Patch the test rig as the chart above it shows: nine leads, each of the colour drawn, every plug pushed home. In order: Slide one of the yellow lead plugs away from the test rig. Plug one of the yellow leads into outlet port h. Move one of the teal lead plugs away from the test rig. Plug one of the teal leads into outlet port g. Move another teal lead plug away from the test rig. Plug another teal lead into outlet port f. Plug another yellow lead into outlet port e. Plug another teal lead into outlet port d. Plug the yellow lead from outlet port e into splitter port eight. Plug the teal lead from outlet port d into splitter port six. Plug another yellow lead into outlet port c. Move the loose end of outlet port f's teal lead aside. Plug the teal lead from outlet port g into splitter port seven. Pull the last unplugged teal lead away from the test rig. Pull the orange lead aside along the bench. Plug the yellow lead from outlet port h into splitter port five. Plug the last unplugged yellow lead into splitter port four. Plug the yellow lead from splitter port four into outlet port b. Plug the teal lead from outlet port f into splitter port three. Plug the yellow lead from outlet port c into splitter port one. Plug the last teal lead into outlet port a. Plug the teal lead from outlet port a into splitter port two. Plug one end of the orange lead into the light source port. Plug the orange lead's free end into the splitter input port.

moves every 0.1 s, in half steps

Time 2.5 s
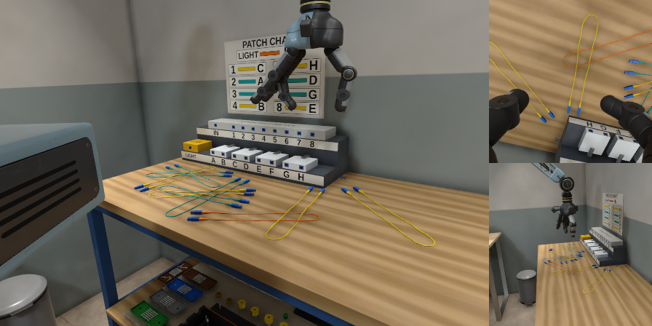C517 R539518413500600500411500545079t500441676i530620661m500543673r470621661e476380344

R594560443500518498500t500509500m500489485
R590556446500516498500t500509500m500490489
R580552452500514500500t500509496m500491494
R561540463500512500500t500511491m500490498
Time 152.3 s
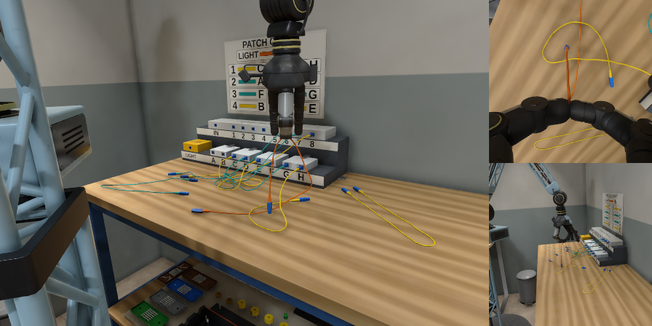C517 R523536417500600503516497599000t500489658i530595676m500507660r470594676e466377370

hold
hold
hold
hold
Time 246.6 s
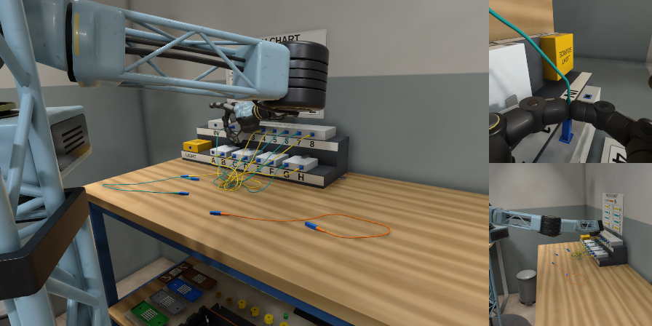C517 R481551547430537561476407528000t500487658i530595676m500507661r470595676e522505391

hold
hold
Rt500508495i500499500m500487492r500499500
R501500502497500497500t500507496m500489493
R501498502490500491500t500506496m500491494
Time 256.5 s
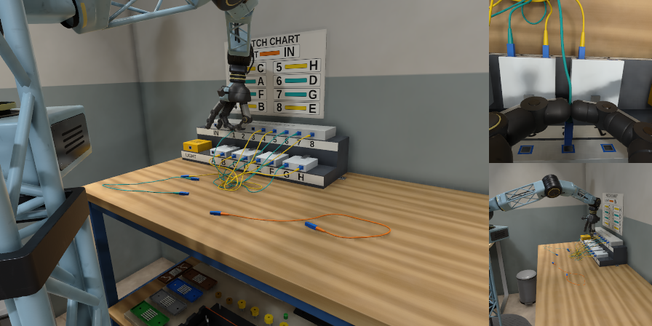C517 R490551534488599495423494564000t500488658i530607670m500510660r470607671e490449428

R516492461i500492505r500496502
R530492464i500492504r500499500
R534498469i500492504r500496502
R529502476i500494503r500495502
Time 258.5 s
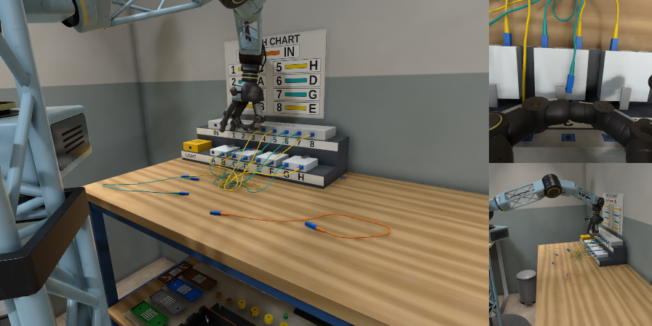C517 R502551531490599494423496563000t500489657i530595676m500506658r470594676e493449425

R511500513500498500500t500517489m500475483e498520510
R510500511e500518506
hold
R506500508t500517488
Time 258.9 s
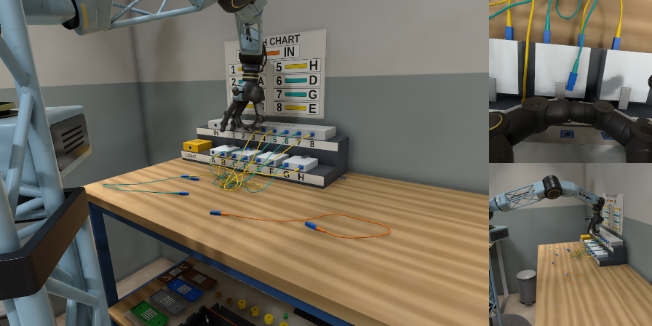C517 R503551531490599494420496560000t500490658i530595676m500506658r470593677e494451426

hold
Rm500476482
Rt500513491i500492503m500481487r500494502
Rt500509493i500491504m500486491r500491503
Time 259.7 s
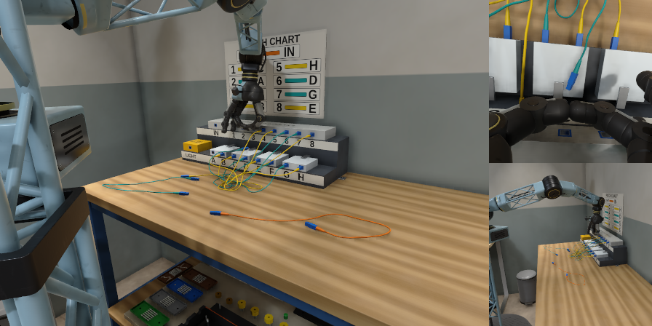C517 R502551532490599494420496560000t500487658i530584680m500508659r470588678e494451426

Ri500519492m500502500r500515494
Rt500501498i500519491m500500499r500517492
Rt500508495i500515492m500489493r500515492
Rt500514491i500506497m500480485r500510495
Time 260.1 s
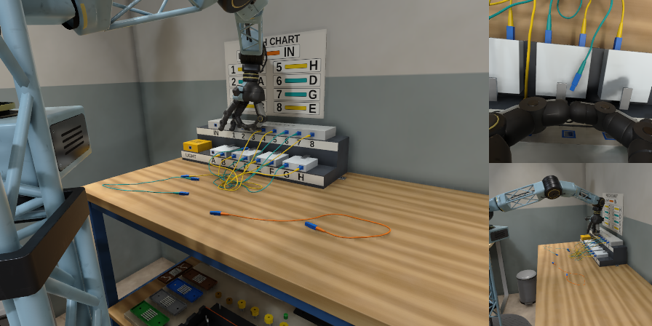C517 R503551531491599494420496560000t500488656i530605671m500507657r470599674e494451426

Rt500514490i500496502m500479484r500502499
Rt500509494i500492505m500485490r500491504
Rt500505496i500492504m500491494r500491504
Rt500501499i500491504m500496498r500491504
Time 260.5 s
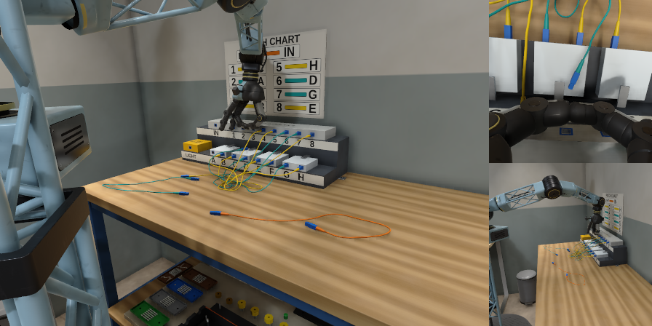C517 R503550532490599494420496560000t500489655i530600674m500506656r470598675e494451426

Rt500497501i500491504m500502501r500491504
Rt500496502i500492503m500505503
Rt500496501i500504498r500502499
Rt500498501i500512495m500502501r500508496
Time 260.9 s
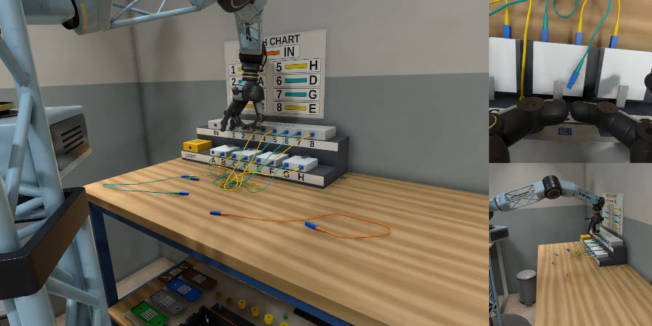C517 R502550532490599495420495560001t500485656i530591677m500510659r470596676e494451426

Rt500507496i500515493m500489493r500511495
Rt500515491i500508496m500478484r500507497
Rt500517490i500499500m500476483r500500499
Rt500512494i500491504m500484490r500493503
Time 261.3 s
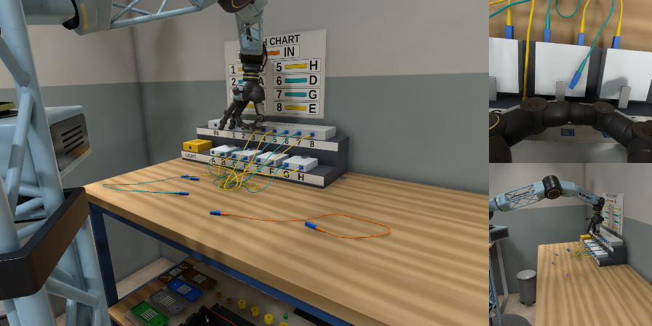C517 R503551531490599494420496560000t500489654i530603672m500506655r470601673e494451426

Rt500507497m500489494r500491504
Rt500503498i500491504m500494497r500491504
R502502500t500499500i500491504m500499500r500491504
R495504488t500496502i500491504m500505503r500491504
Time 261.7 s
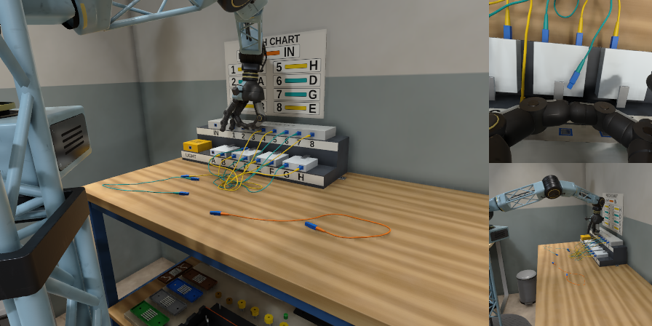C517 R502550532490599494421495561000t500488655i530592677m500507657r470596675e494451426

R484506482499510498500t500495501i500496501m500506502r500495502
R471510483502512492500t500492502i500513494m500510503r500506497
R464512495505514489500t500490501i500524488m500512502r500521489
R466516506507514487500t500491501i500531482m500511501r500530482
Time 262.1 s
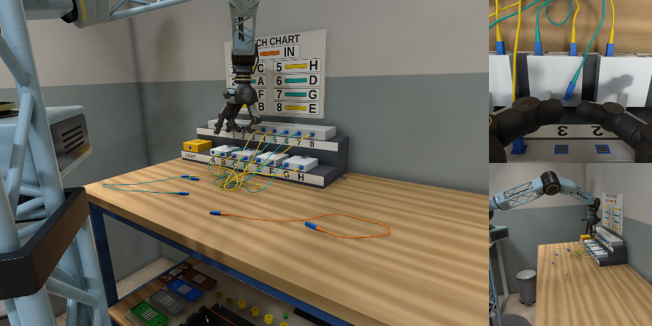C517 R497553529496600497426499567015t500479657i530605671m500518660r470604671e494445423

R476518515507512489500t500495501i500517489m500506501r500522486
R484518517504506493500i500514489m500502500r500515489
R493514513t500500501m500499500
Rt500501500i500506495
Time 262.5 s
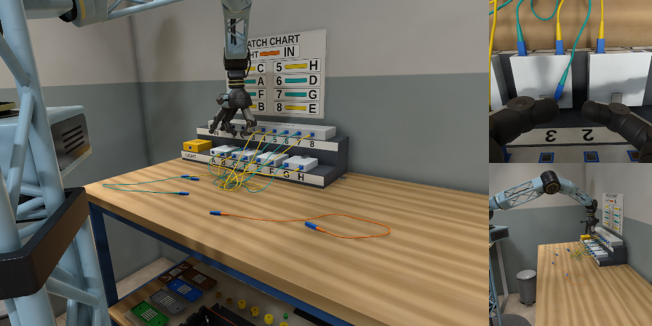C517 R494556532500600500428500570022t500476658i530623658m500522660r470624657e490443426

Rt500502500m500498500
R498498500
hold
Rt500501500m500499500
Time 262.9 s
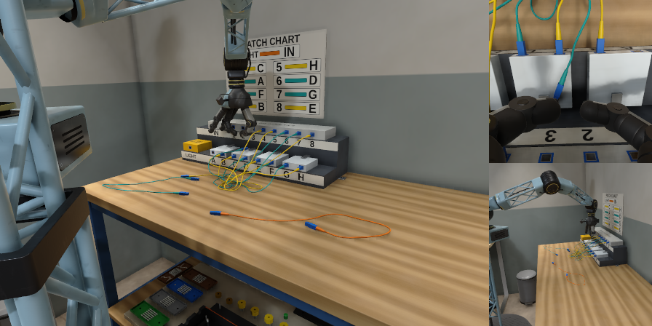C517 R494556532500600500428500570019t500478658i530624657m500520660r470625657e490443426

R499502498502502500500
R495514488503504503500t500501500m500499500
R491530477505506505500
R490546473505506505500e524506479
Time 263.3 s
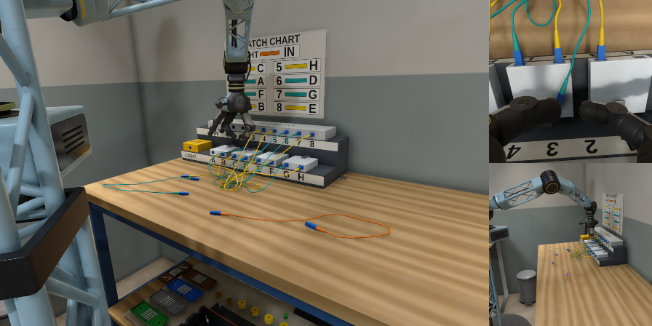C517 R493560529498600502430497572018t500478658i530624657m500519660r470625657e492443424

R490552475505504503500t500501500m500499500e525514482
R492546484503502503500t500504500m500495500e516516492
R498532493t500505500
R500516500m500495500
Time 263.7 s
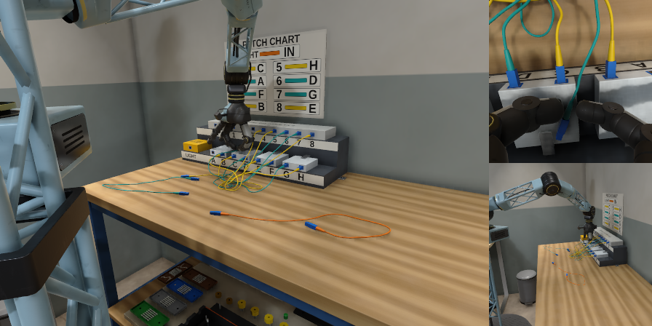C517 R492569527496600504432494573010t500482658i530624657m500515660r470625657e495446422

Rt500504500m500495500
Rt500504500m500495500
Rt500504500m500495500
Rt500504500m500495500
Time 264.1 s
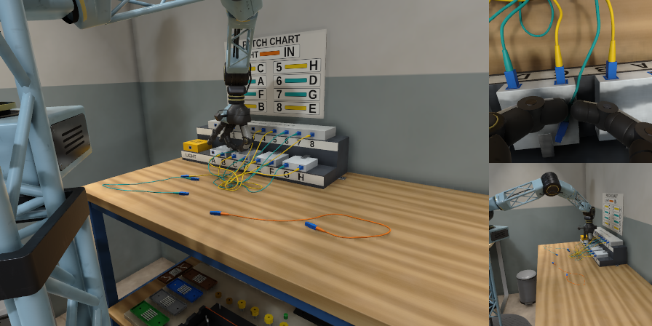C517 R492569527496600504432494573001t500486658i530624657m500510660r470625657e495446422

Rt500504500m500495500
Rt500505500m500495500
Rt500506496i500498502m500490494r500499501
Rt500513491i500493506m500480486r500495504
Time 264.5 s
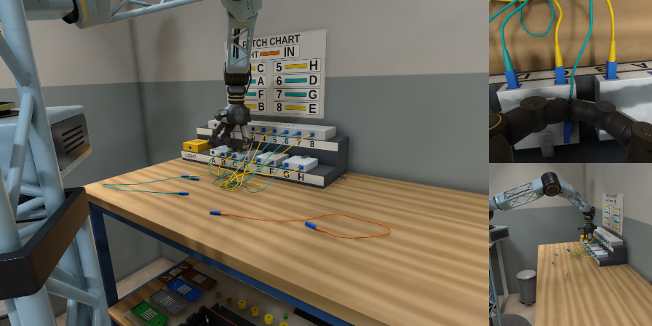C517 R492569527496600504432494573000t500487659i530624658m500508662r470624657e495446422

Rt500519486m500470477r500491507
Ri500494505m500471477r500492507
Rt500514490i500499501m500477483r500497502
Rt500502496i500504497m500495494r500504497
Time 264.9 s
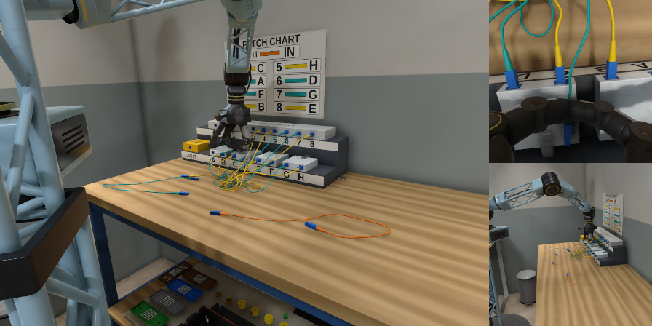C517 R492569527496600504432494573000t500488658i530618663m500507661r470616664e495446422

Rt500494500i500507494m500508499r500508493
Rt500492500m500510500
Rt500492501m500511501
Rt500496500i500503497m500506501
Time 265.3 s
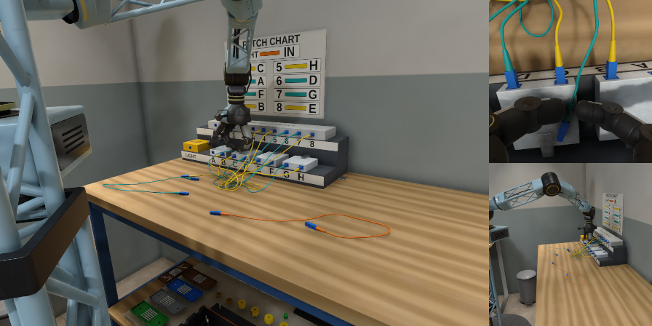C517 R492569527496600504432494573012t500481658i530622659m500516660r470624657e495446422

Rm500502500
hold
Rm500499500
hold
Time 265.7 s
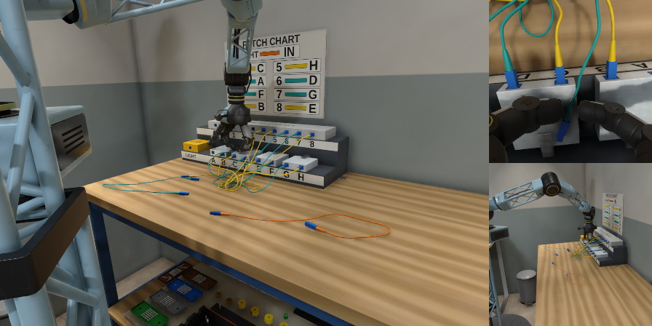C517 R492569527496600504432494573013t500481658i530622659m500517660r470624657e495446422

R499500498
R497500495t500501500i500503498m500499500
Rt500505500m500495500
R499500498
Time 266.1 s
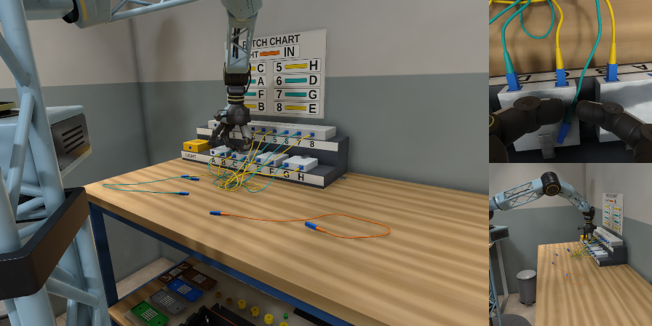C517 R492569526496600504432494573008t500483658i530624658m500514660r470624657e495446422

Rm500495500
Rt500504500m500495500
Rm500495500
Rt500504500m500495500
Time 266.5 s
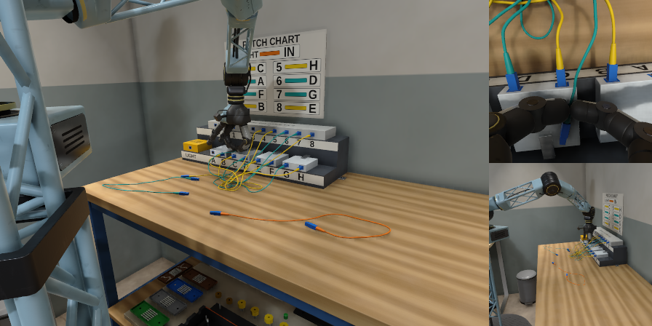C517 R492569526496600504432494573000t500487658i530625657m500509661r470624657e496446422

Rt500501499m500496498
Rt500509495i500495505m500485491r500495504
Rt500515490i500493506m500476482r500493506
Rt500518488i500493506m500472479r500492506
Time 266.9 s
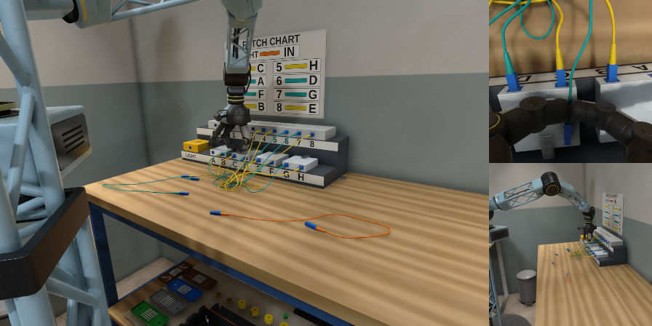C517 R492569526496600504432494573000t500487658i530619662m500508660r470620661e496446422

Ri500490508r500492506
Ri500493505m500475482r500492506
R500498500t500515490m500478484r500492505
R498480501t500513492m500481487r500492505
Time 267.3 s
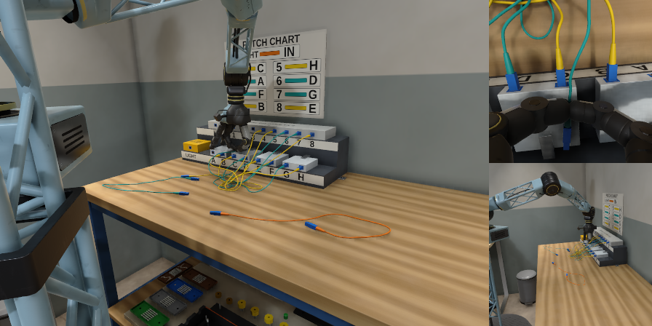C517 R492569526496600504432494573000t500488658i530607671m500506660r470610668e496446422

R495460505t500511494i500504497m500484490r500492505
R484446515497496503500t500508495i500507495m500487492
R471446524495492505500t500506496i500508494m500490494r500500501
R461452534492488508500t500504498i500509493m500494497r500505497
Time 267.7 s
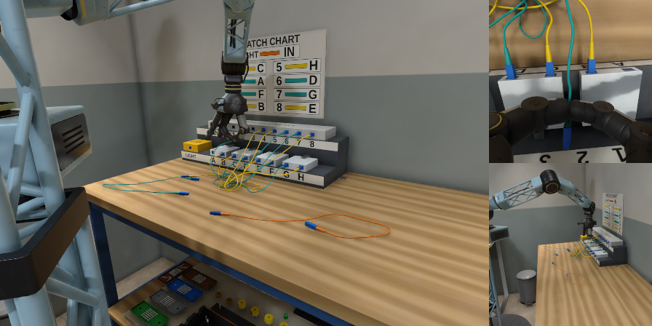C517 R488559530494600502429494570000t500488658i530609670m500506660r470606671e493442422

R457458539490486508500i500509493r500508495e475526535
R458468545492486508500i500510493r500508494
R466476547492490506500t500504497i500509493r500507495
R473484543495494503500t500505497m500493496r500504497
